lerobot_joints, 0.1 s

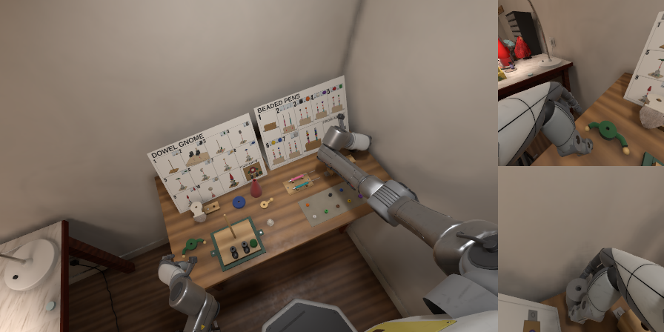R joints 25 27 -5 44 -22 -81 159, 582 -683 63, 37 -47 -80, -79 -62 0, 36, tips 12 12 134, 16 81 136, 7 47 80, -11 44 71. L joints 9 33 -49 98 -19 -61 124, 588 206 69, 39 -36 -85, -68 -73 -1, 37, tips 13 -14 134, 16 -88 136, 7 -47 80, -11 -43 71. Torso joints 893. Camera 239 44 983, 48 -24 -84, -56 -82 -9
{"right_j1.pos": 25.5, "right_j2.pos": 26.7, "right_j3.pos": -5.2, "right_j4.pos": 43.7, "right_j5.pos": -21.8, "right_j6.pos": -80.5, "right_j7.pos": 158.7, "right_grip.pos": 35, "right_thumb_x.pos": 12.2, "right_thumb_y.pos": 11.8, "right_thumb_z.pos": 134.4, "right_index_x.pos": 16.0, "right_index_y.pos": 81.3, "right_index_z.pos": 135.6, "right_middle_x.pos": 6.9, "right_middle_y.pos": 46.9, "right_middle_z.pos": 80.3, "right_ring_x.pos": -10.8, "right_ring_y.pos": 43.6, "right_ring_z.pos": 70.9, "left_j1.pos": 9.5, "left_j2.pos": 32.8, "left_j3.pos": -49.3, "left_j4.pos": 98.4, "left_j5.pos": -19.0, "left_j6.pos": -61.3, "left_j7.pos": 124.0, "left_grip.pos": 35, "left_thumb_x.pos": 12.7, "left_thumb_y.pos": -14.4, "left_thumb_z.pos": 133.7, "left_index_x.pos": 16.1, "left_index_y.pos": -87.8, "left_index_z.pos": 135.5, "left_middle_x.pos": 6.6, "left_middle_y.pos": -47.0, "left_middle_z.pos": 79.9, "left_ring_x.pos": -10.8, "left_ring_y.pos": -43.4, "left_ring_z.pos": 71.3, "t1.pos": 892.7}

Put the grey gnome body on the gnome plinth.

{"right_j1.pos": 25.5, "right_j2.pos": 26.7, "right_j3.pos": -5.2, "right_j4.pos": 43.7, "right_j5.pos": -21.8, "right_j6.pos": -80.5, "right_j7.pos": 158.7, "right_grip.pos": 29, "right_thumb_x.pos": 12.2, "right_thumb_y.pos": 15.1, "right_thumb_z.pos": 134.4, "right_index_x.pos": 16.0, "right_index_y.pos": 73.2, "right_index_z.pos": 135.6, "right_middle_x.pos": 6.9, "right_middle_y.pos": 46.9, "right_middle_z.pos": 80.3, "right_ring_x.pos": -10.8, "right_ring_y.pos": 43.6, "right_ring_z.pos": 71.0, "left_j1.pos": 9.5, "left_j2.pos": 32.8, "left_j3.pos": -49.3, "left_j4.pos": 98.4, "left_j5.pos": -18.9, "left_j6.pos": -61.3, "left_j7.pos": 124.0, "left_grip.pos": 36, "left_thumb_x.pos": 12.8, "left_thumb_y.pos": -14.9, "left_thumb_z.pos": 134.2, "left_index_x.pos": 16.2, "left_index_y.pos": -87.5, "left_index_z.pos": 135.3, "left_middle_x.pos": 6.6, "left_middle_y.pos": -47.1, "left_middle_z.pos": 79.8, "left_ring_x.pos": -10.8, "left_ring_y.pos": -43.4, "left_ring_z.pos": 70.8, "t1.pos": 892.7}
